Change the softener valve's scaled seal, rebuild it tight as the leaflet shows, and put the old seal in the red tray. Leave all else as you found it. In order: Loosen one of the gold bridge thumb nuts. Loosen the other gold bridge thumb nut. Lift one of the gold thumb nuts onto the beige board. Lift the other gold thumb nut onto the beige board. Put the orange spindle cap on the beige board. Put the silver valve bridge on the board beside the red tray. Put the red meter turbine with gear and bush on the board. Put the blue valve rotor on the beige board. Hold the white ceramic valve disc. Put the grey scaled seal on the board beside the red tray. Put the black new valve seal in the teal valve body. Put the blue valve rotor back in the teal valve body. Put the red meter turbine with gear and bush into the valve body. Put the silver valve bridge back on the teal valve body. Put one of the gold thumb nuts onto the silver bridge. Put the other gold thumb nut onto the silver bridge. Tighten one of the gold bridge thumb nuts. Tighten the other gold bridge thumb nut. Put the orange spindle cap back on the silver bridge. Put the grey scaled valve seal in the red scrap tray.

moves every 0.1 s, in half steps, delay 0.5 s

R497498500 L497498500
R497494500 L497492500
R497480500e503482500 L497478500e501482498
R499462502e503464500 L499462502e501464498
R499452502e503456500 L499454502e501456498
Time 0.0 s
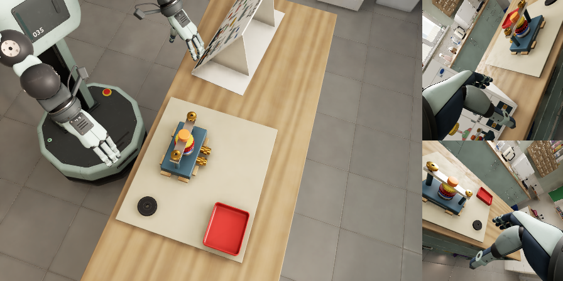C565 R448683332500600499578499437081t513490603i518589604m503590605r489590602e362613353 L492700422500600501422500563081t513510603i518411604m503411605r489410602e472625499

R496456502e503460500 L499456502e501458498
R497464500e505462497 L497464500e504462495
R497482500e505478497 L497480500e504476495
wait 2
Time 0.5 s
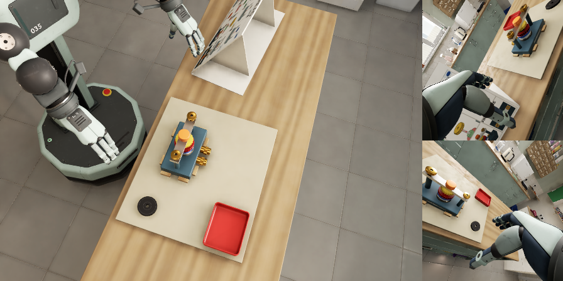C565 R448676332500600499578499437081t513490603i518589604m503590605r489590602e362606353 L492693422500600501423500563081t513510603i518411604m503411605r489410602e471619500

hold
hold
hold
L496490492500504500500
L493466471501514498500e499492486
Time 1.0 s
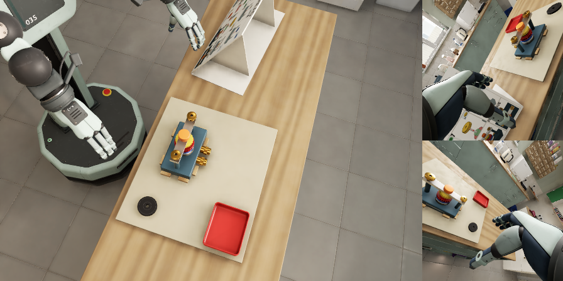C565 R448672332500600499578500437081t513490603i518589604m503590605r489590602e363601353 L492688422500600501423499563081t513510603i518411604m503411605r489410602e472614499

L483430442501528498500e496484473
L465400420502542501500e491478464
R497498500 L448388412499548502500e489476460
L441396424497548500500e489480463
L453426454497534500500e492486475
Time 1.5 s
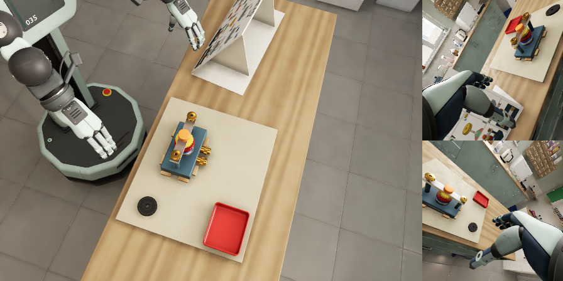C565 R448672332500600499578499437081t513490603i518589604m503590605r489590602e362601353 L492685419500600501425500567081t513510603i518411604m503411605r489410602e471613498

L475462480499518502500e497494487
L493488497
hold
hold
hold
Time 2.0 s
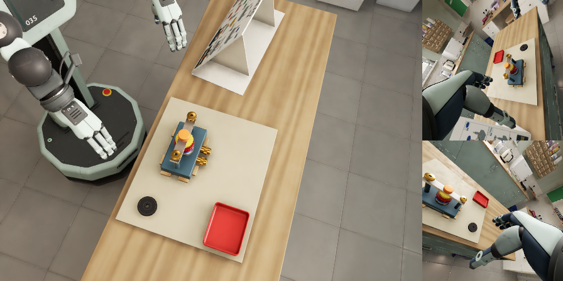C565 R448672332500600499578499437081t513490603i518589604m503590605r489590602e362601353 L480660400500600500456500590081t513510603i518411604m503410605r489410602e468607490

hold
hold
L495498503
hold
hold
L499498502
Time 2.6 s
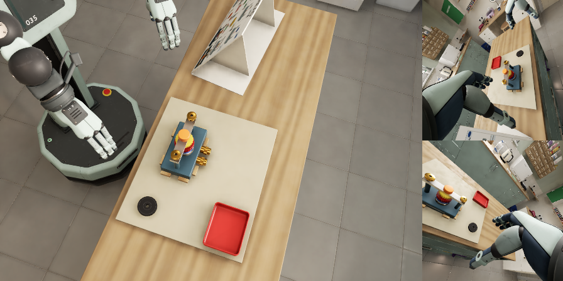C565 R448672332500600499578499437081t513490603i518589604m503590605r489590602e362601353 L480659399500600500458500591081t513510603i518411604m503410605r489410602e468607490

hold
B501499501
B505494507
B513485516
B522475527
B530467536
B536461543
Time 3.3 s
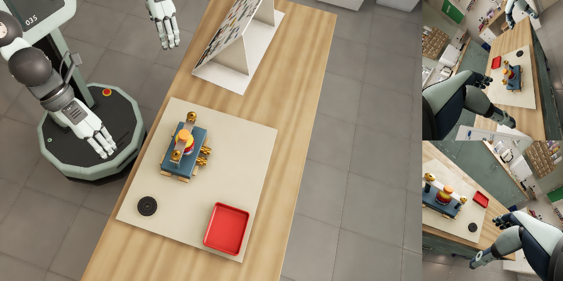C565 R448672332500600499578499437081t513490603i518589604m503590605r489590602e363601353 L479659399500600500458500591081t513510603i518411604m503410605r489410602e468607490

B541456548
B543453551
B544453552
B542455551
B539458547
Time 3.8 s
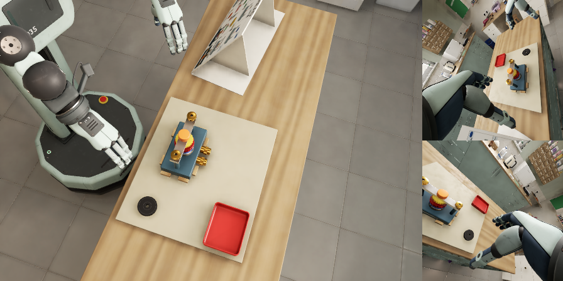C565 R462672322500600499584500446081t513490603i518589604m503590605r489590602e374601334 L485659392500600500448500586081t513510603i518411604m503410605r489410602e465607481

B534463541
B528470533
B520477525
B511486515
L495498507499500498500
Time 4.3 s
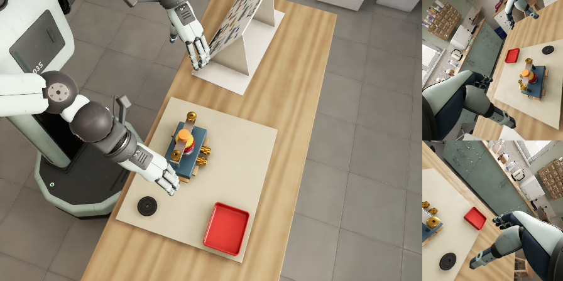C565 R488672308500600499593500462081t513490603i518589604m503590605r489590602e399601304 L498659382499600500433499574081t513510603i518411604m503410605r489410602e460607465

hold
hold
hold
hold
hold
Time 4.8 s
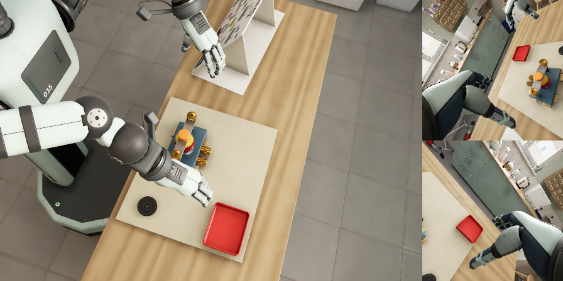C565 R499672304500600500595500470081t513490603i518589604m503590605r489590602e411601293 L504659378500600500427500569081t513510603i518411604m503410605r489410602e459607459

hold
hold
hold
hold
hold
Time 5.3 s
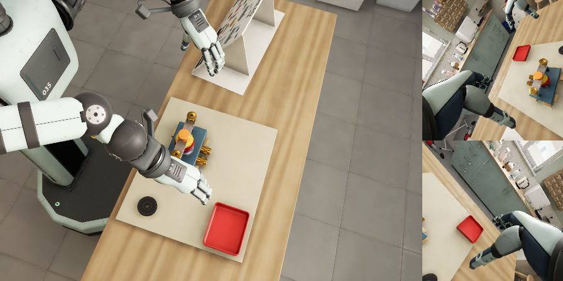C565 R499672305500600499595500470081t513490603i518589604m503590605r489590602e412601293 L504659379500600500428500569081t513510603i518411604m503410605r489410602e460607459

Lr500504501
Li501500500m501500500r500524499
Li502500500r501550481
Lm502500500r502549460
Lr502528457
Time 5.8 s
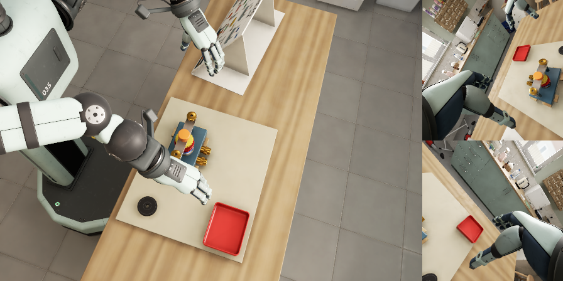C565 R499672305500600499595499470081t513490603i518589604m503590605r489590602e411601293 L503659379500600500428500569081t513510603i518411604m503410605r489410602e460607459

hold
hold
Lr500500497
hold
Rr500496501
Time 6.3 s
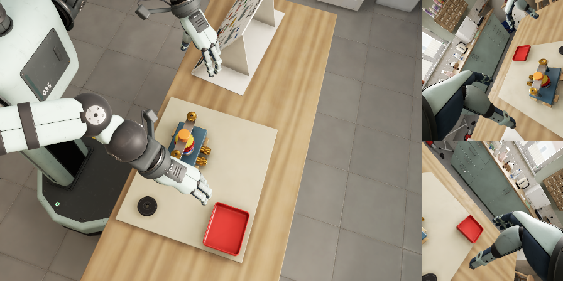C565 R499672305500600499595499470081t513490603i518589604m503590605r489590602e411601293 L503659379500600500428500569081t513510603i520411604m505411605r491466566e460607459

Ri501500500m501500500r500476499
Ri502500500r501450481
Rm502500500r502451459
Rr503473456
hold
Rr500499493
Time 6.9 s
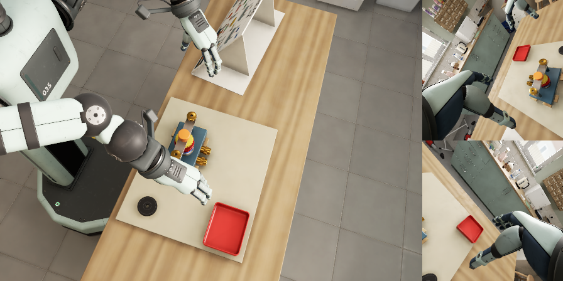C565 R499672305500600499595499470081t513490603i518589604m504590605r489581603e411601293 L503659379500600500428500569081t513511603i520411604m506411605r491467556e460607459

Rr500500498
R497500504t500503501i500495501m500497500 L496500497500512500500t500497501i500505501m500503500
R494500510500504500500t500506501i500491501m500494500 L496502493500544500500t500494501i500509501m500506500
R492502518500506500500t500509501i500489501m500491500r500500499 L498506488500576500500t500491501i500511501m500509500
R493502525500508500500t500510500i500490500m500490500 L498512488500594500500t500490500i500510500m500510500
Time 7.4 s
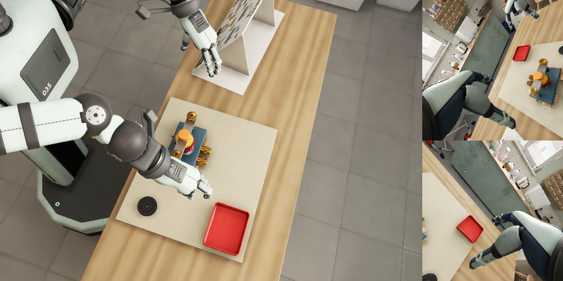C565 R499672305500600499595499470081t513489603i520589604m505590605r492534557e411601293 L503659379500600500428500569081t513511603i520411604m506411605r491467556e460607459

R493504529500510500500t500510500i500490500m500489500 L498516488500602500500t500490500i500510500m500511500
R490510535500514500500t500510500i500491500m500489500 L497518483500606500500t500490500i500509500m500511500
R485514543500516500500t500506500i500496500m500495500 L496522481497606499500t500494500i500504500m500505500
R485518547500516500500t500505500i500497500m500495500 L494526481497606499500t500495500i500503500m500505500
R485518547500516500500t500503500m500498500 L494530481500606500500t500497500m500502500
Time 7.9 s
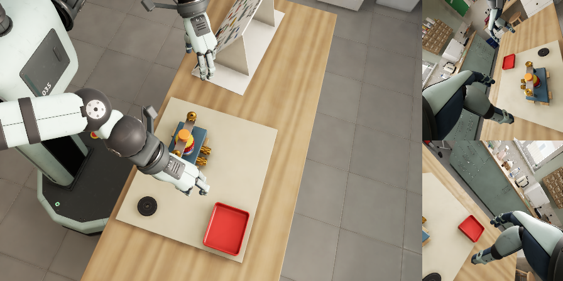C565 R498672308500600499594500466067t513499605i520577606m505580605r492534556e412600295 L503661376500600501468499595067t513501605i520423606m505420605r491467556e463612460

R486520545500516500500t501518498i500491499m500491498r500500498 L494532481500606500500t501482498i500509499m500509498r500499498
R487522542500516500500t500501500i500499500m500498500r499500500 L494534481500604500500t500499500i500501500m500502500r500500499
R488520539500514500500t500498500i500502500r500500501 L493536483500604500500t500502500
R488518536500512500500r500500501 L493536483500604500500i500496500r500500501
R490518531500512500500 L493536483499604498500
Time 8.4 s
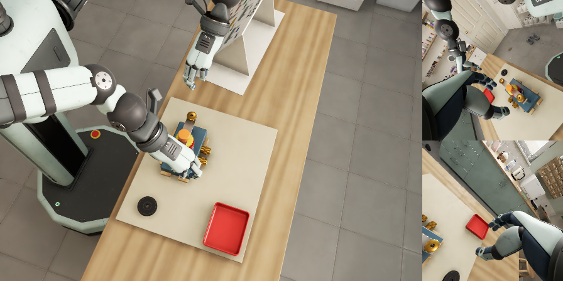C565 R496676320500600500588500453047t513509604i520568606m505570605r492534555e417598305 L503667372500600500561500579047t513491604i520432606m505431605r491467556e471612442

R491516526500510500500 L493538483499604498500
R493510520500508500500 L494538485500604500500
R494508515 L495534487500590500500e489532432
R495506512500502500500 L495528491500556500500e497528463
R497506511500502500500 L496518497500526500500e502520483
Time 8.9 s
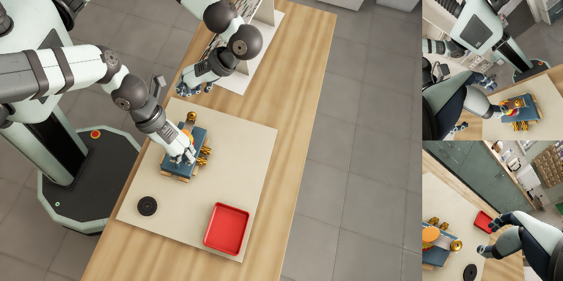C565 R493682330500600500582500442043t513511604i520567605m505567605r492534556e423598315 L502676367500600500600500494043t513489604i520433605m505433605r491466555e472615411

L497508499
L498500501
hold
hold
hold
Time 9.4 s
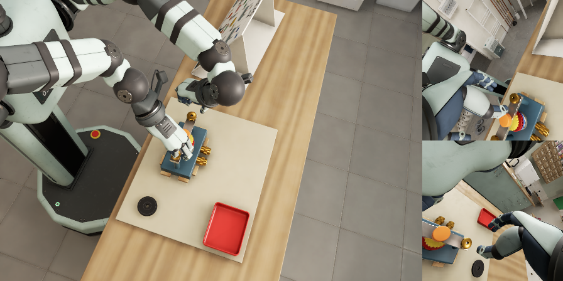C565 R492685334500600500579500439044t513511604i520568605m505567605r492534556e425599319 L501685364500600501575501434043t513489604i520432605m505433605r491466556e469622396

hold
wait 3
R496498500
hold
R497498502
hold
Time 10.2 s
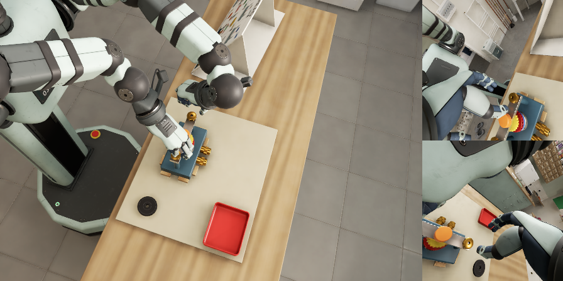C565 R492685334500600500579500439044t513511604i520568605m505567605r492534556e425599319 L501685364500600501575501434043t513489604i520432605m505433605r491466556e469622396

hold
R497510502 L497512502499500498500
R497526504 L496526505
R496544505 L492544507
R497556506 L492556509
R495558507 L492556509
R496548505 L492546507
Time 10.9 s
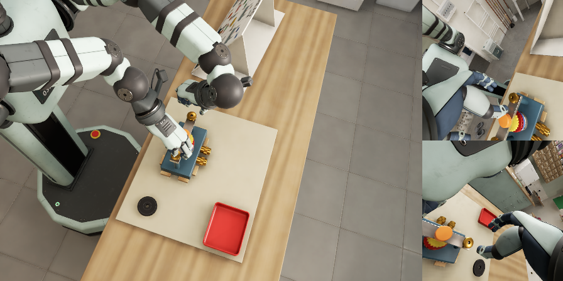C565 R492686334500600500579500439044t513511604i520568605m505567605r492534556e425599319 L501686364500600500575500434044t513489604i520432605m505433605r491466556e469622396

R495534503e524522498 L493532504
R495522503 L495520503
R497510502
L497502502
hold
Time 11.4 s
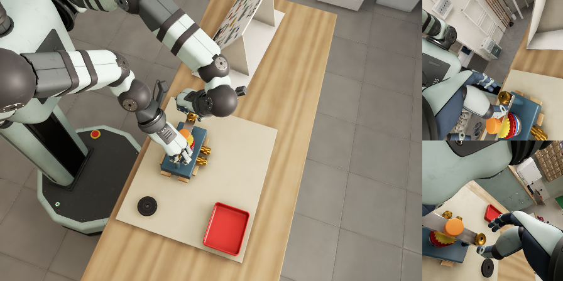C565 R492699336500600500579500439044t513511604i520568605m505567605r492534556e433605322 L500699366500600500575500434044t513489604i520432605m505433605r491466556e469625393

hold
hold
hold
hold
Rt500504500i500497500m500496500 L499498503498500501500t500496500i500503500m500504500
R500498500502498499500t500506500i500495500m500495500 L501496502498498501500t500494500i500505500m500505500
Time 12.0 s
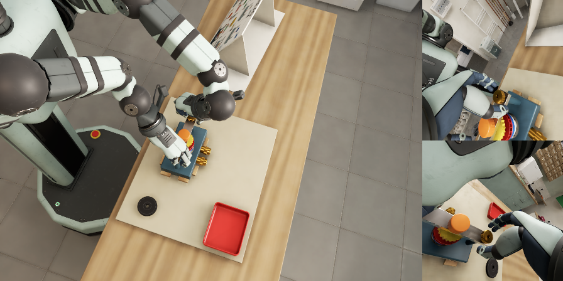C565 R491702336500600500579500439044t513511604i520568605m505567605r492534556e435607321 L500702366500600500575500434044t513489604i520432605m505433605r491466556e469626392

Rm500495500 Lm500505500
R498500501500502500500t500504500i500495500m500495500 L497498499500502500500t500496500i500505500m500505500
Rt500504500i500495500m500495500 Lt500496500i500505500m500505500
Rt500504500i500495500m500495500 Li500504500m500505500
Rt500504500i500495500m500495500 Lt500496500i500504500m500505500
Rt500504500i500495500m500495500 Lt500496500i500504500m500505500
Rt500499500i500495500m500495500 Lt500496500i500504500m500505500
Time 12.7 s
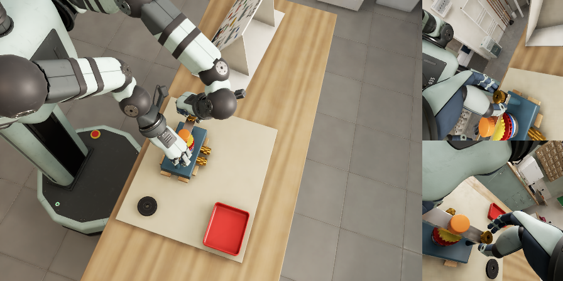C565 R492702336500600501579500439032t513517604i520562605m505561605r492534556e435607321 L500702366500600500575500434032t513483604i520438605m505439605r491466556e470626392

Rt500501500i500499500m500499500 Lt500501500i500505500m500500499
Rt500507498i500498499m500497498r500500499 Lt500495499i500502500m500503499
Rt501513497i499496498m500495497r500500497 Lt500489498i499503499m500505498r500500498
Rt501516496i499493498m500493497 Lt500489497
R498498501t501514496r500500498 Li499504498r500500497
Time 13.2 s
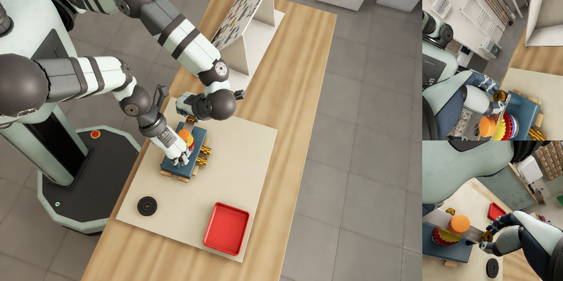C565 R492702336500600500579500438023t513519605i520555606m505555606r492534556e435607321 L500701366500600500575500434023t513480605i520444606m505445606r491466556e469626392

Rr500500498 Lt501489498i500506499m499507498
Rr500500498 Lt501489498i500506499r500500498
R498498501500494500500r500500498 L499498503500494500500r500500498
R498498501500466500500 L498500501500468500500t501488497r500500498
R499498503500436500500m499492497r500500498 L498500501500436500500r500500498
R497500504502416499500 L498500501500414500500t502488497r500499498
R497500504502406499500 L498500501500406500500i499506498r500499498
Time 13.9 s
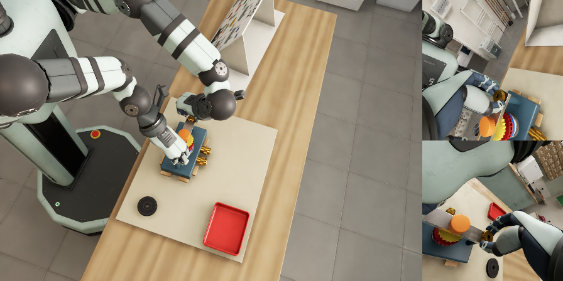C565 R491702336500600500579500438021t513522604i520555605m506555605r492534552e435607321 L500702366500600500575500434021t513478604i520444605m505445605r491466552e469626392

R497500506502402499500t500513497m500493498r500501498 L498498501501402502500t502487497m500507497r500499498
R497500506502402499500 L498498501501404502500i499507498r500499498
R497498506500416500500 L499498503500418500500t502486496
R498498505500434500500 L499498503500438500500r500499499
R498500505500462500500r500501499 L499498503498466501500
